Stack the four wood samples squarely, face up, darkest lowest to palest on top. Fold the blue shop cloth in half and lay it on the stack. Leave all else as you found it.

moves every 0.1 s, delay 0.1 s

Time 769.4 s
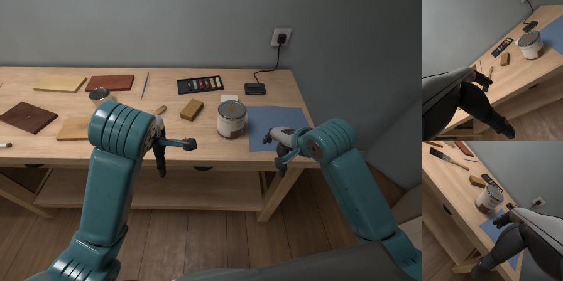C552 R545622333500600500481500598096t515488623i521606624m504606625e585607256 L468600321500600500519500402096t515512623i521394624m504394625e443604257 E489551

hold
R500494503 L492502502e489500501
R499484507 L479506505e474500500
R496483519 L464511508e459500498
R492490535 L454514511e447497495
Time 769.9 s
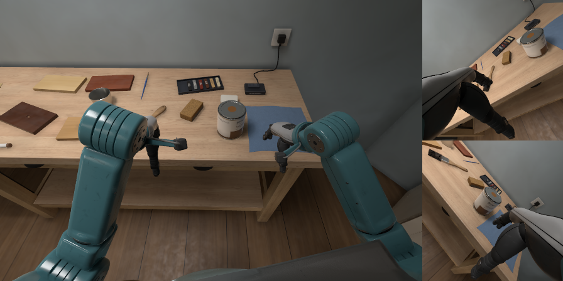C552 R544618336500600500481500598096t515488623i521606624m504606625e584607259 L462602322500600500519500402096t515512623i521394624m504394625e438604257 E489551

R490497544 L449514512e447495491
R491499545 L447514512e458496486
R493499537 L447515512e467498484
R495499528 L448515512
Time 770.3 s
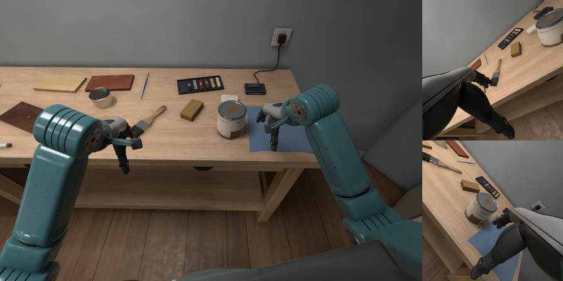C552 R541616353500600500481500598096t515488623i521606624m504606625e579604274 L440608327500600500519500402096t515512623i521394624m504394625e418603253 E489551

R497500517 L449515512
L450515511
R500500501 L457512509
L468509507
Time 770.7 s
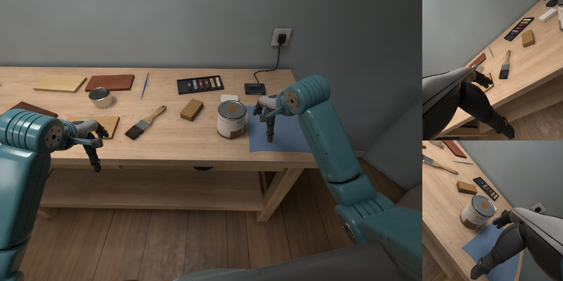C552 R539616359500600500481500598096t515488623i521606624m504606625e576602280 L418614332500600499519499402096t515512623i521394624m504394625e407601248 E489551

L481506504
hold
L498500500
hold
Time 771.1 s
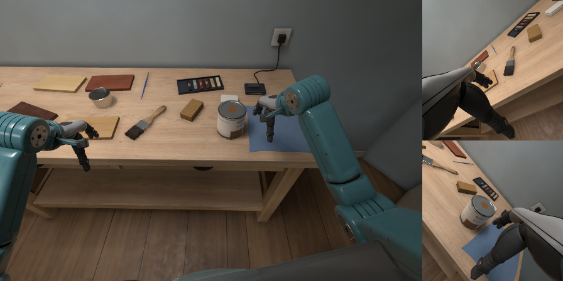C552 R539616359500600500481500598096t515488623i521606624m504606625e576602280 L412616334500600500519500402096t515512623i521394624m504394625e403599246 E489551

L500500500
hold
R500499500 L501499500
Re500505504 Le499505504
Re499509507 Le497509506
Re499512508 Le497511507
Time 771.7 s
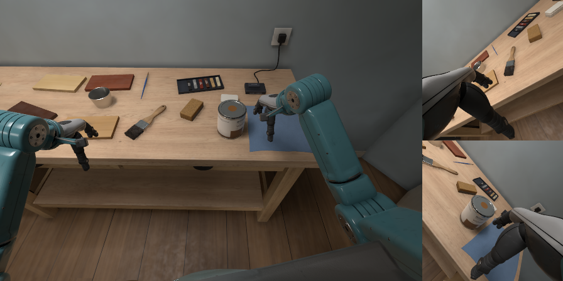C552 R539614359500600500481500598096t515488623i521606624m504606625e576601280 L412614334500600500519500402096t515512623i521394624m504394625e403598247 E489551

Re499512510 Le497512509
R500499500e499513511 L500499500e497513510
Re499514512 Le497514511
Re499514513 Le497514512
